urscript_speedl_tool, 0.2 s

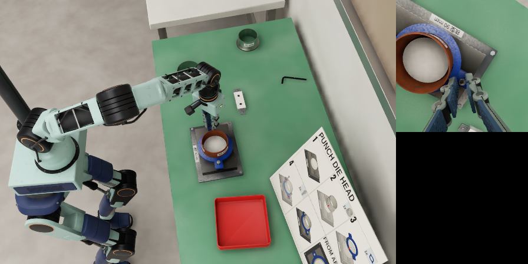R -62 1378 890, 0 100 0, -80 0 60, 16. Base. Camera 1446, -7 85 53, 100 8 0

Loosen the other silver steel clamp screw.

speedl(in_tool([-0.001, 0.003, 0.002, -0.02, -0.01, 2.23]), a=5)
rq_move(226)
set_base([0.000, 0.000, 0.00])
